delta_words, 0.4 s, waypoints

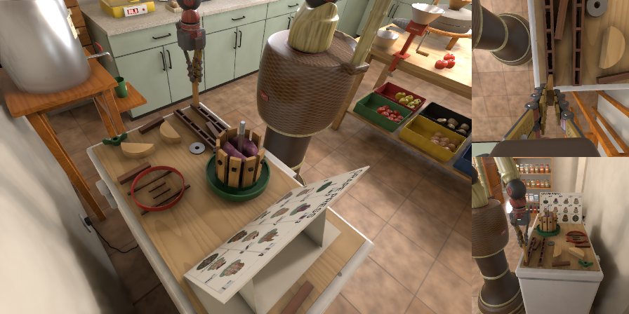R -134 505 894, 0 100 1, -76 1 -65, 11. Base. Camera 674, 4 73 68, 100 -6 0

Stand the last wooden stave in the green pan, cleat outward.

R right 94 up 30 near 98 cw 9 close 11 B500500500
